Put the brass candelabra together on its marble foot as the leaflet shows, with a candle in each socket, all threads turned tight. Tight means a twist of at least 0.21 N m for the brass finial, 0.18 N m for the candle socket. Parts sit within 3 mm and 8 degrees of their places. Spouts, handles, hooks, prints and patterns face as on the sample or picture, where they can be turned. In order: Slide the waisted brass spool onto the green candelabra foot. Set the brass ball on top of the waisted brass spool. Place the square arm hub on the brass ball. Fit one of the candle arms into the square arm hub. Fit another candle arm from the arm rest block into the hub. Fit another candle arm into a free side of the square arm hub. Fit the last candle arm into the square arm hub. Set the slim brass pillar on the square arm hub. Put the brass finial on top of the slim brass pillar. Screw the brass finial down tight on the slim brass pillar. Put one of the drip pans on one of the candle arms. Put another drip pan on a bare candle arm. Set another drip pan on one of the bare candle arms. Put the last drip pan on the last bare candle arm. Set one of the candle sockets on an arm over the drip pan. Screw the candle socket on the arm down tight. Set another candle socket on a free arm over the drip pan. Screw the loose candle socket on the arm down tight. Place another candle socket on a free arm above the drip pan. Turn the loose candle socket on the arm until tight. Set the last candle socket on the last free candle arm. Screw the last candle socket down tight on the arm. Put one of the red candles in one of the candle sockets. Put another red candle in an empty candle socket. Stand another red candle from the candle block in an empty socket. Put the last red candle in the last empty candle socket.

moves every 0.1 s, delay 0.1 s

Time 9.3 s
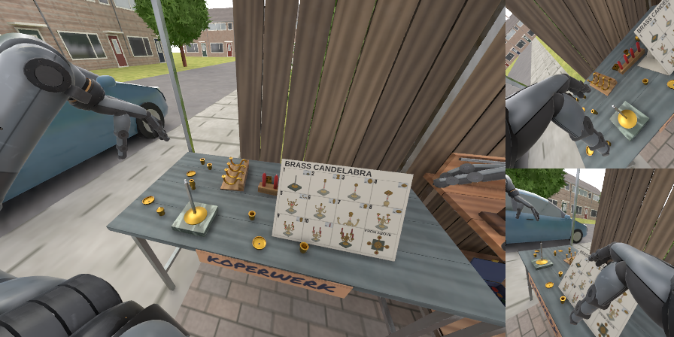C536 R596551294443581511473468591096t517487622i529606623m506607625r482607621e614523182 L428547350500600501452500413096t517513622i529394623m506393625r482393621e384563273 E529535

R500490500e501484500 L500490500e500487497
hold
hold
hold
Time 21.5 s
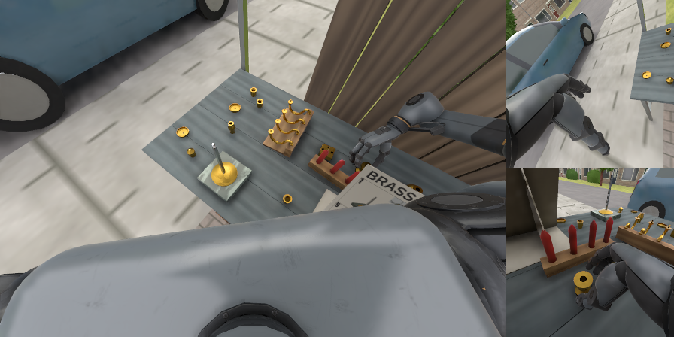C565 R604631317497585447400499504052t517512624i527581625m506581624r487540567e623547273 L368538291499600500513500401096t517513622i529394623m506393625r482393621e379552203 E492565

R500510493
hold
hold
hold
Rt500506500i500495500m500495500
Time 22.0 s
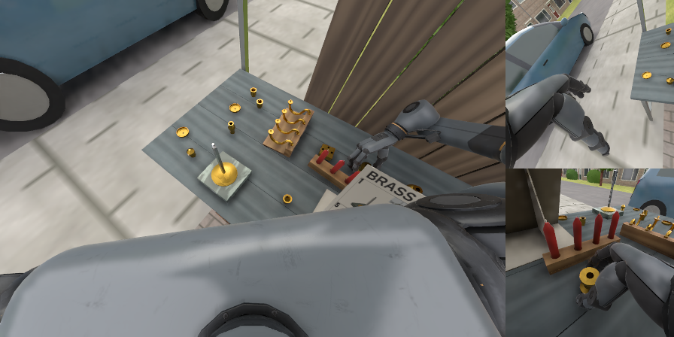C565 R603635315497585447400499504052t517512624i527581625m506581624r487540567e623548272 L368538291499600500513500401096t517513622i529394623m506393625r482393621e379552203 E492565

hold
Ri500495500m500495500
Rt500504500i500495500m500495500
Rt500504500i500495500m500495500
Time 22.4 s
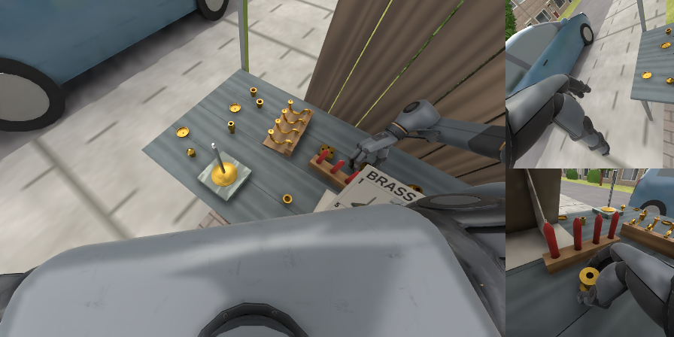C565 R603635315497585447400499504042t517518624i526576625m506576624r487540567e623548272 L368538291499600500513500401096t517513622i529394623m506393625r482393621e379552203 E492565

Ri500495500m500495500
Rt500504500i500495500m500495500
Rt500504500i500495500m500495500
Rt500504500i499495500m500495500
